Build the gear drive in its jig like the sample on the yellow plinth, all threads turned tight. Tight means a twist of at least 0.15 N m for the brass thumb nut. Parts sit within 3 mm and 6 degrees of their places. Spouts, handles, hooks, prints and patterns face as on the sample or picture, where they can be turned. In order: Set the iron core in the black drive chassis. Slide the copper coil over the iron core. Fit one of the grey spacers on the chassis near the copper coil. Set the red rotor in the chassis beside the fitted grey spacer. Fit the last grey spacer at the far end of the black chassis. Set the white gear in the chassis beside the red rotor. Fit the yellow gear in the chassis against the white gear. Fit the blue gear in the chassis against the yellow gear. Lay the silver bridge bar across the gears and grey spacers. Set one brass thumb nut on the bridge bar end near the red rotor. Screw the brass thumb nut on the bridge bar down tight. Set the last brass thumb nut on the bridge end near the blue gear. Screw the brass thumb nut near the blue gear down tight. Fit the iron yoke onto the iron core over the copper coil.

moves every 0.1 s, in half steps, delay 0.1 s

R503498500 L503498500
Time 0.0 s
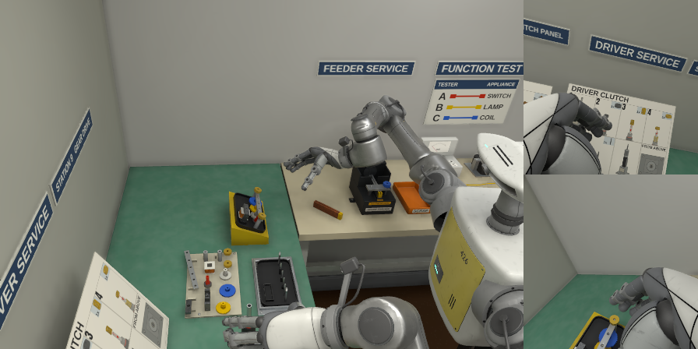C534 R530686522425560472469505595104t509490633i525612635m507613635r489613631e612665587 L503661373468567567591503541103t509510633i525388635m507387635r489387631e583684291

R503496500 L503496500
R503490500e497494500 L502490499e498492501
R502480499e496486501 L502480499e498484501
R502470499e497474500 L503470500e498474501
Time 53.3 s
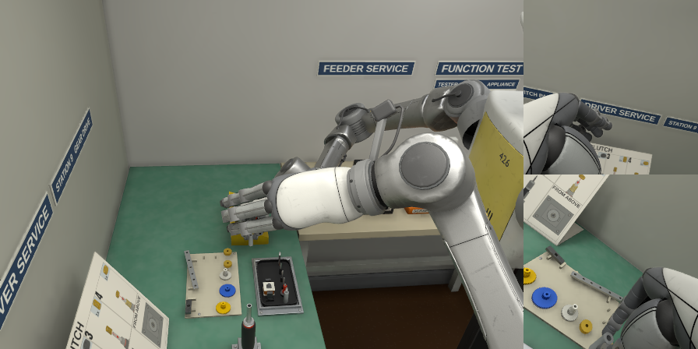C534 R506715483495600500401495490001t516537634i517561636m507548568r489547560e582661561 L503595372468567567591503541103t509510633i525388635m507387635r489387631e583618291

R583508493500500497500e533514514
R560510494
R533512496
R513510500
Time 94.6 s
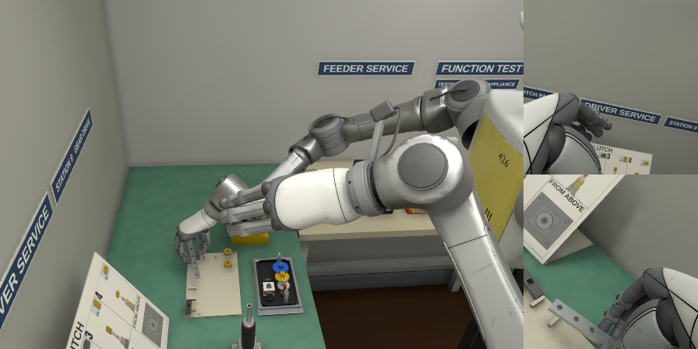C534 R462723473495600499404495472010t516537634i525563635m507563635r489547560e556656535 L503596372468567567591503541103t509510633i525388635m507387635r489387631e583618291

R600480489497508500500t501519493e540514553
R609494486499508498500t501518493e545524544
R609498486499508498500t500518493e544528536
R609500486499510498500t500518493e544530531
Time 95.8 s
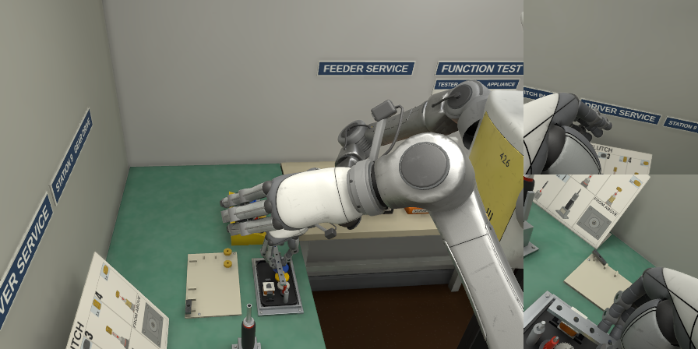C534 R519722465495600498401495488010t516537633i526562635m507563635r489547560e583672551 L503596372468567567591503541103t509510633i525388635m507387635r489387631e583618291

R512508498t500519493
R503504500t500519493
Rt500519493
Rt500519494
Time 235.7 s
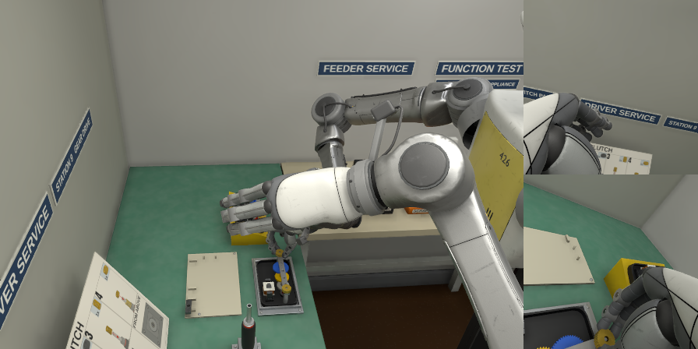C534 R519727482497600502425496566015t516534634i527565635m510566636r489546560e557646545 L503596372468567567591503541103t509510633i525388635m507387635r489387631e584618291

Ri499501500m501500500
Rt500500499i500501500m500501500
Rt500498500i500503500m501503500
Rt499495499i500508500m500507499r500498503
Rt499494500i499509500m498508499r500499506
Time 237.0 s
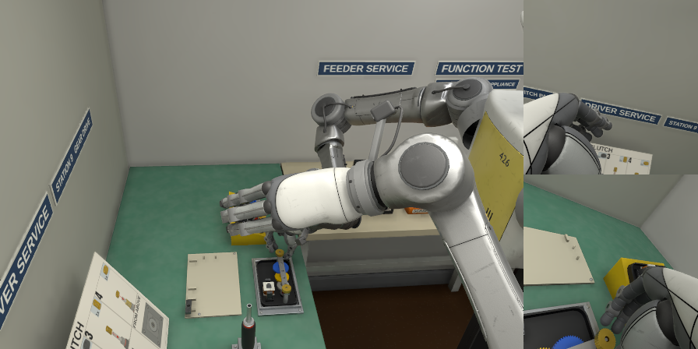C534 R519727482497600502424496565031t515527634i526574635m507575635r489543571e557646545 L503596372468567567591503541103t509510633i525388635m507387635r489387631e584618291

R502492499500460500500e501468523
R503494500498436501500e508450540
R503498503500414500500
R504500505500404500500
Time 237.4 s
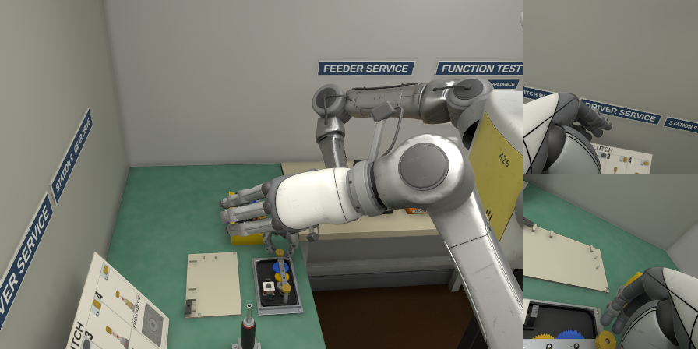C534 R519726481496600502404496528031t515527634i526574635m507575635r489543571e559637552 L503596372468567567591503541103t509510633i525388635m507387635r489387631e584618291

R504500505499408498500e528442555
R504500505497432500500
R503500503497460500500t500501500i500499500m500499500
R501500502497482500500t501505500i500495500m500495500
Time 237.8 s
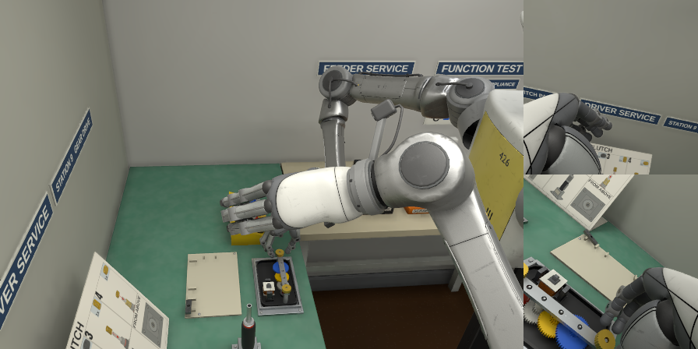C534 R519726482496600500402496479031t515527634i526574635m507574635r489543571e563629560 L503596373468567567591503541103t509510633i525388635m507387635r489387631e584618291

Rt501508500i500492500m500492500
Rt502510500i500490500m500490500
R502500499500500500500t500502500i499499500m500499500
Rt501516495i498494498m500495497r500500498
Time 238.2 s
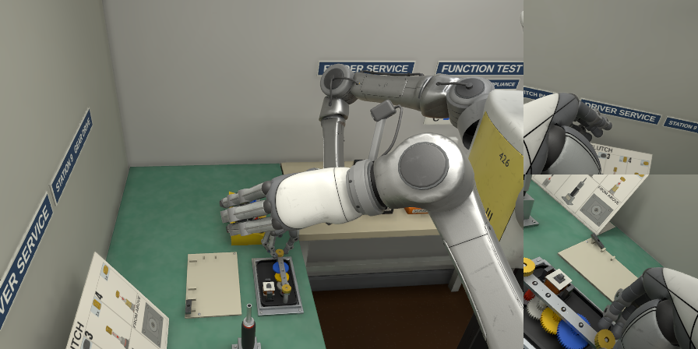C534 R519726482496600499403496476018t516533635i526567636m507567636r489543571e564629561 L503596372468567567591503541103t509510633i525388635m507387635r489387631e584618291

Rt503531486i497487494m499488493r500500497
Rt505540480i497481492m499482491r500500497
R500498500t504538480r500500497
Rt505539481i497479492m500482492r500500497
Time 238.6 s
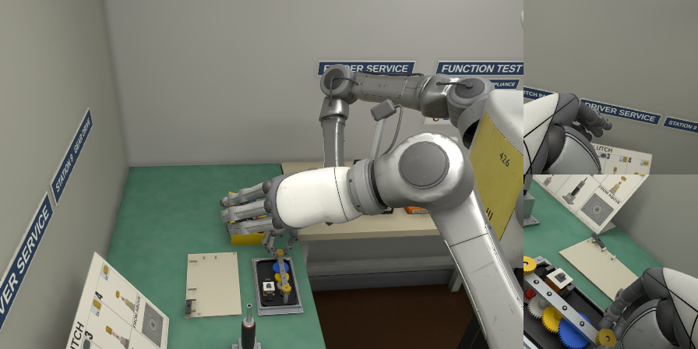C534 R519727482496600499403496476013t516536633i525567635m506565634r489543567e564629561 L503595373468567567591503541103t509510633i525388635m507387635r489387631e583618291

Rt504539480m500483492r500500497
Rt504539480r500501497
R502498499500502500500t504539480r500501497
R502498499500512500500t504539480r500501497
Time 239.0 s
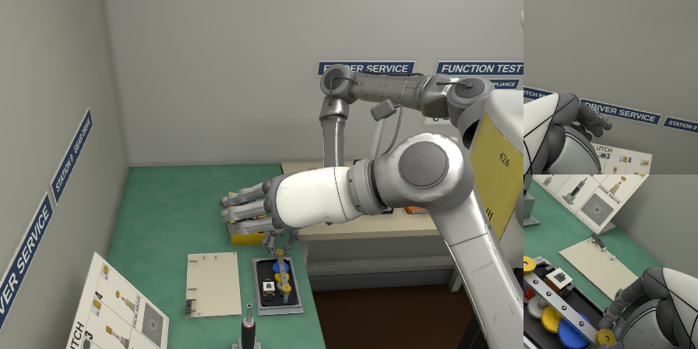C534 R519727482497600499403496476013t516536633i526566635m506565634r489544563e564629561 L503596373468567567591503541103t509510633i525388635m507387635r489387631e584618291

R499498498500526500500t504539480
R499500498500544500500t504539480r500501498e484526474
R500500497500556500500t504539480
R500500497501562502500t504540480i496479491m500485492r500502499e476538460
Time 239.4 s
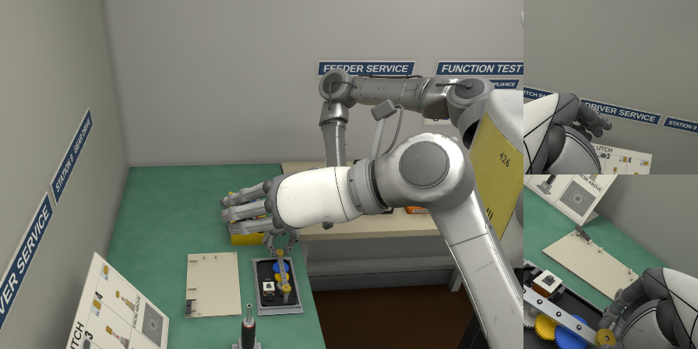C534 R519727482497600499400497503013t516535633i526566635m506564634r489545561e562633557 L503595373468567567591503541103t509510633i525388635m507387635r489387631e583618291

R499500498501560502500t504540480m500484492
R500500500501544502500t504540480i496481492
R500500500501528502500t504540479i496483492m498482491
Rt504540480
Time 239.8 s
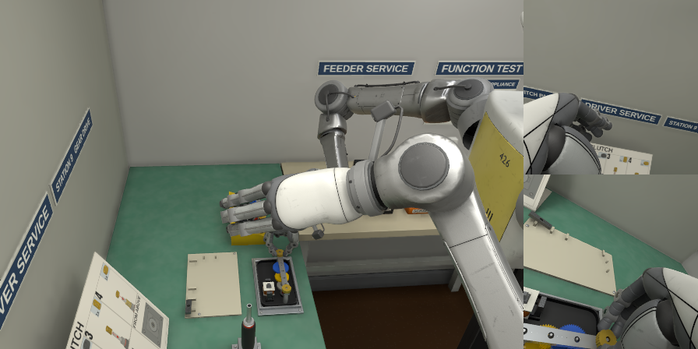C534 R519727481496600501406496535014t516535633i526564634m508566634r489547560e559639551 L503596372468567567591503541103t509510633i525388635m507387635r489387631e583618291

R500500503500506500500t504540480
Rt504540480m498481491
Rt504540480
Rt502531487i497487495m499486494
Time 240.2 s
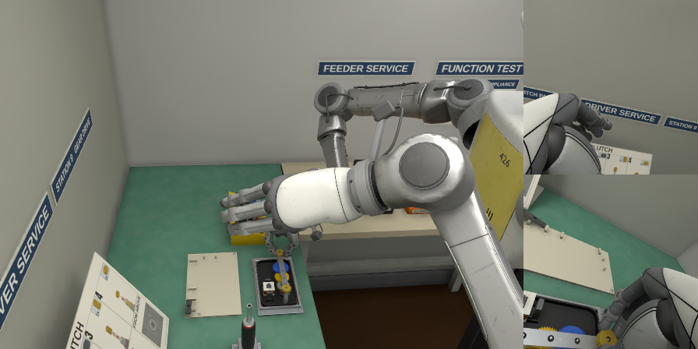C534 R519727481497600501406496535014t516535633i526564634m506566634r489547560e559640551 L503596372468567567591503541103t509510633i525388635m507387635r489387631e583618291

Rt501511497i499495499m501495498
Rt500499500i500501500m501500500
Rm501501500
R501500502i500501500m500501500
Rt500501500i500501500m500501500
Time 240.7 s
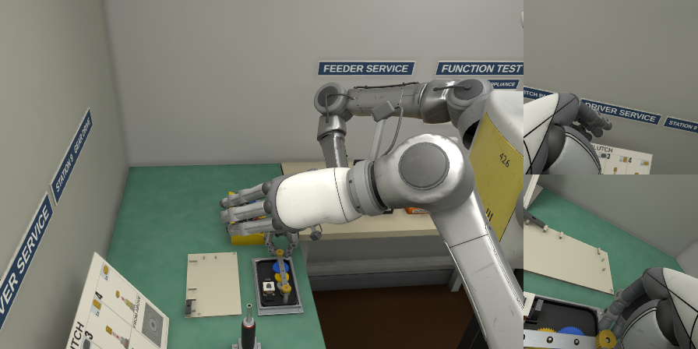C534 R519727481496600501407496536018t515532634i526566634m507567635r489547560e559640551 L503596372468567567591503541103t509510633i525388635m507387635r489387631e583618291

Rt500499499i500503500m500503500
Rt499494499i500508500m500507500r500499503
Ri500508500r500497506
Rt499496501i500505501m500503501r500497507
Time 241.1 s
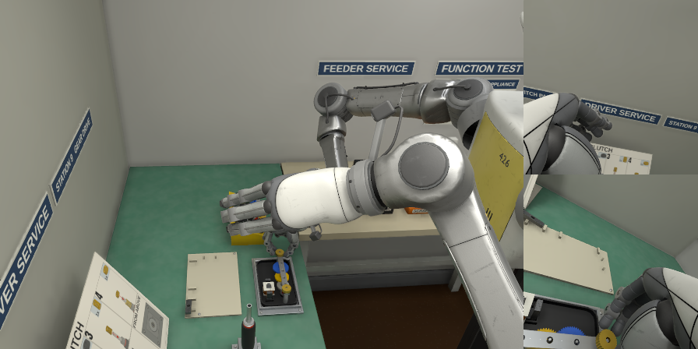C534 R519727481496600501407496536029t515527633i526573635m507573635r489545563e559640551 L503596372468567567591503541103t509510633i525388635m507387635r489387631e583618291

Rt500499501i500501501r500498507
Rt500501501
Rr500500503
hold
